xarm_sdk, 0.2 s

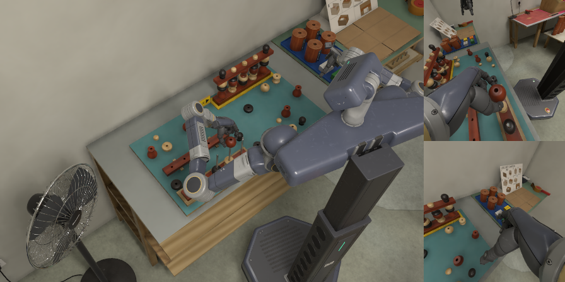R 500 -282 328, 28 29 -92, 71 -71 0, 72, tips 15 -12 123, 15 106 124, 6 43 74, -10 40 66, -22 39 60. L 358 240 236, -39 -11 -91, -25 97 0, 27, tips 14 -17 124, 15 -74 125, 7 -44 63, -10 -42 56, -22 -42 51. Base. Camera -514 718 1650, 52 -24 -82, -40 -92 1
right.set_servo_cartesian([500.0, -282.5, 328.5, -179.8, -23.8, 45.0])
right.set_gripper_position(636)
right.move_thumb(15.1, -12.3, 123.0)
right.move_index(15.4, 105.5, 123.8)
right.move_middle(6.0, 43.5, 74.3)
right.move_ring(-9.8, 40.1, 66.3)
right.move_little(-21.5, 38.5, 59.9)
left.set_servo_cartesian([357.5, 240.3, 235.6, -179.8, -24.1, -165.3])
left.set_gripper_position(237)
left.move_thumb(14.5, -17.4, 124.5)
left.move_index(15.1, -74.0, 125.3)
left.move_middle(6.6, -44.5, 62.9)
left.move_ring(-10.4, -42.4, 55.8)
left.move_little(-22.1, -42.0, 50.7)
base.move(0.0, 0.0, 0.0)

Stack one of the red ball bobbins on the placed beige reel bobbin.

right.set_servo_cartesian([500.0, -282.4, 328.4, -179.7, -23.8, 45.0])
right.set_gripper_position(634)
right.move_thumb(14.9, -12.0, 123.1)
right.move_index(15.5, 105.6, 124.1)
right.move_middle(5.9, 43.2, 74.9)
right.move_ring(-9.8, 40.2, 66.2)
right.move_little(-21.3, 38.5, 59.8)
left.set_servo_cartesian([359.7, 239.8, 225.1, -179.8, -24.1, -165.3])
left.set_gripper_position(105)
left.move_thumb(15.1, -30.3, 122.4)
left.move_index(16.5, -61.2, 123.1)
left.move_middle(6.6, -44.6, 62.9)
left.move_ring(-10.6, -42.6, 55.5)
left.move_little(-21.7, -41.9, 50.7)
